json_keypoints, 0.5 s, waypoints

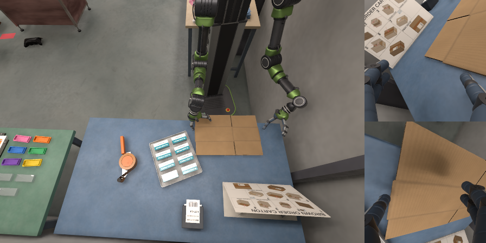R 520 -293 844, 16 41 -90, -28 89 36, 119, tips 0 -69 146, 12 68 147, -12 67 147. L 654 172 862, 73 -57 -38, -65 -39 -65, 120, tips 0 69 145, 12 -68 147, -12 -68 146. Base. Camera 974 -471 1910, -42 4 -91, 15 99 -3
{"right": {"points": [500.3, -342.6, 951.9, 539.0, -355.4, 819.2, 500.6, -231.1, 869.3], "thumb": [0.0, -68.9, 145.5], "index": [11.5, 67.9, 146.6], "middle": [-11.5, 67.4, 146.6]}, "left": {"points": [567.2, 241.0, 907.1, 609.2, 144.7, 816.3, 699.6, 199.3, 907.7], "thumb": [0.0, 68.9, 145.3], "index": [11.5, -68.0, 146.7], "middle": [-11.5, -67.8, 146.4]}, "base": [0.0, 0.0, 0.000]}

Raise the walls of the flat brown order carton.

{"right": {"points": [502.4, -343.4, 934.8, 541.1, -356.5, 802.1, 502.6, -231.7, 852.2], "thumb": [0.0, -69.2, 145.4], "index": [11.5, 67.6, 146.4], "middle": [-11.5, 67.7, 146.5]}, "left": {"points": [571.3, 233.7, 892.0, 612.4, 137.1, 801.0, 703.4, 190.8, 892.7], "thumb": [0.0, 68.8, 144.9], "index": [11.5, -67.7, 146.2], "middle": [-11.5, -68.1, 146.3]}}
